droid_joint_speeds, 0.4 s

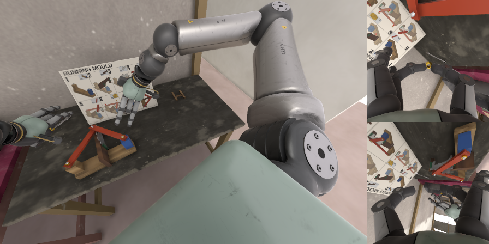R joints 118 52 -109 124 -46 -3 9, 562 -96 232, 47 48 -74, -85 48 -22, 47, tips 0 -34 129, 23 98 133, 0 31 131, -23 102 129. L joints 105 49 -99 115 -61 -23 94, 641 170 198, 65 -15 -74, -34 81 -47, 7, tips 0 15 129, 23 -78 145, 0 -10 130, -23 -79 145. Torso joints 686. Base. Camera 112 -51 586, 48 -39 -79, -63 -78 0

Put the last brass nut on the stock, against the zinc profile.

[-0.01, -0.02, 0.00, -0.03, 0.00, 0.00, 0.00, 0.63, 0.000, 0.000, 0.000, 0.000, 0.000, 0.000, 0.000, 0.000, 0.000, 0.000, 0.000, 0.000, -0.01, 0.00, 0.00, -0.02, 0.02, 0.01, -0.03, 1.00, 0.000, 0.000, 0.000, 0.000, 0.000, 0.000, 0.000, 0.000, 0.000, 0.000, 0.000, 0.000, 0.000, -0.089, -0.135, 0.001]
